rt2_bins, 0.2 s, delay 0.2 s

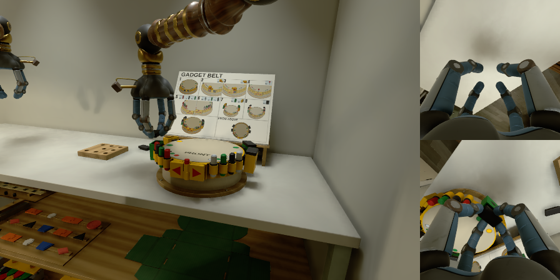R 525 -243 142, 1 -5 -100, 100 8 0, 48, tips 0 -34 178, 24 0 179, 0 34 178, -21 0 178. L 641 518 216, 0 0 -100, 0 -100 0, 50, tips 0 35 179, 34 0 178, 0 -35 179, -35 0 179. Base. Camera -138 -578 303, 95 21 -25, 23 -97 4

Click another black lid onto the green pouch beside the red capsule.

0 129 128 128 127 129 127 212 128 128 128 128 128 128 128 128 128 128 128 128 128 128 128 128 128 128 190 128 128 128 128 128 128 128 128 128 128 128 128 128 128 128
